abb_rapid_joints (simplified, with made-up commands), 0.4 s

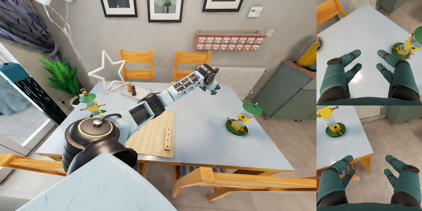R joints 72 55 -88 64 113 -30 54, 684 -353 181, 67 33 -67, 45 -89 0, 71, tips 19 -44 131, 19 44 131, -19 44 131, -19 -44 131. L joints 60 23 -32 64 30 -70 107, 742 271 289, 67 2 -74, 2 -100 -1, 36, tips 19 26 131, 19 -26 131, -19 -26 131, -19 26 131. Torso joints 752. Base. Head 49 43. Camera 109 62 687, 48 55 -69, 75 -66 0
T_ROB_R: MoveAbsJ [72.1,55.0,-88.3,63.7,113.1,-29.7,54.3], v10, fine, tool0;
T_ROB_R: g_MoveTo 71.0;
T_ROB_R: Set_thumb [18.7,-43.7,131.4];
T_ROB_R: Set_index [18.6,43.6,130.9];
T_ROB_R: Set_middle [-18.6,44.0,130.9];
T_ROB_R: Set_ring [-18.6,-44.0,131.2];
T_ROB_L: MoveAbsJ [60.0,23.5,-32.2,63.9,29.8,-70.4,107.1], v10, fine, tool0;
T_ROB_L: g_MoveTo 35.6;
T_ROB_L: Set_thumb [18.6,25.7,131.3];
T_ROB_L: Set_index [18.6,-26.1,131.3];
T_ROB_L: Set_middle [-18.6,-25.8,131.0];
T_ROB_L: Set_ring [-18.6,25.6,131.2];
Set_torso [752.5];
Set_base [0.0,0.0,0.0];
Set_head [48.7,43.3];

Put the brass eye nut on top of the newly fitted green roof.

T_ROB_R: MoveAbsJ [72.1,55.1,-88.3,63.9,113.0,-29.6,54.4], v10, fine, tool0;
T_ROB_R: g_MoveTo 71.1;
T_ROB_R: Set_thumb [18.7,-43.5,131.4];
T_ROB_R: Set_index [18.6,44.0,130.9];
T_ROB_R: Set_middle [-18.6,43.7,130.9];
T_ROB_R: Set_ring [-18.6,-44.9,131.1];
T_ROB_L: MoveAbsJ [56.7,28.9,-29.5,75.8,32.7,-79.0,108.5], v150, fine, tool0;
T_ROB_L: Set_thumb [18.6,25.5,131.3];
T_ROB_L: Set_index [18.6,-26.2,131.5];
T_ROB_L: Set_middle [-18.6,-25.8,131.3];
T_ROB_L: Set_ring [-18.6,25.5,131.3];
Set_base [0.1,-0.3,0.0];
